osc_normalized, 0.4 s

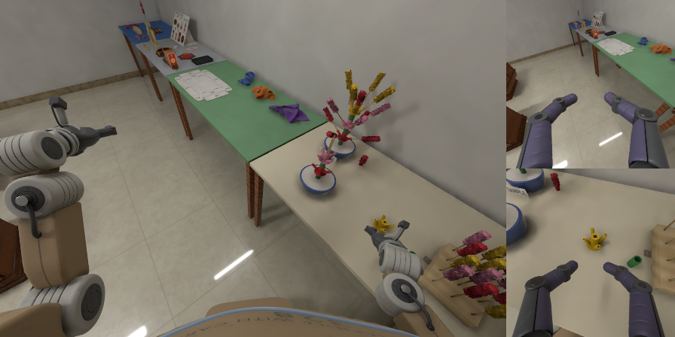R 307 -475 118, 51 -51 -69, -70 -72 0, 39, tips 0 -28 146, 0 27 147. L 564 379 432, 88 18 -44, 15 -98 -10, 41, tips 0 29 146, 0 -28 147. Base. Head -6 49. Camera 92 -8 761, 66 -7 -75, -10 -99 0

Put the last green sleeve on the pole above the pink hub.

[-0.297, -0.391, -0.100, 0.035, 0.004, -0.409, 0.39, 0.000, 0.000, 0.000, 0.000, 0.000, 0.000, 0.000, 0.000, 0.000, 0.000, 0.000, 0.000, 0.35, 0.000, 0.000, 0.000, 0.000, 0.000, 0.000, 0.000, 0.000, 0.000, 0.000, 0.000]
